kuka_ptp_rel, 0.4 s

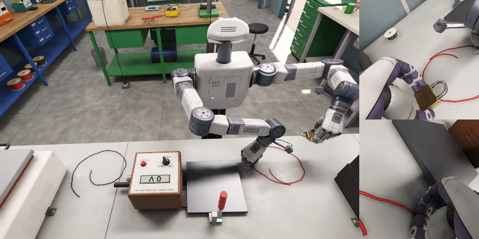R joints 91 -10 -101 83 -104 112 -29, 472 87 874, 0 0 -100, 50 -87 0, 0, tips 17 35 105, 20 48 106, 6 43 71, -10 40 64, -21 39 57. L joints 80 94 -65 120 108 -65 8, 426 348 1022, -9 -23 -97, -93 38 0, 36, tips 17 -15 125, 23 -68 124, 8 -64 127, -10 -43 56, -22 -42 51. Torso joints 623. Base. Camera 984 -207 1717, -71 -3 -70, 1 100 -6

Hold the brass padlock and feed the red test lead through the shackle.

R: PTP_REL {A1 5.29, A2 2.51, A3 3.65, A4 4.32, A5 1.55, A6 0.81, A7 -4.42}
R: SET_thumb({thumb_x 0.6, thumb_y 4.3, thumb_z -2.7})
R: SET_index({index_x 0.1, index_y -1.8, index_z -1.2})
R: SET_middle({middle_x 0.1, middle_y 0.1, middle_z -3.9})
R: SET_ring({ring_x 0.1, ring_y -0.1, ring_z -2.9})
R: SET_little({little_x -0.1, little_y 0.5, little_z -1.7})
L: PTP_REL {A1 -1.28, A2 -3.37, A3 -0.43, A4 1.26, A5 -3.40, A6 1.91, A7 3.42}
L: GRIP(21.0)
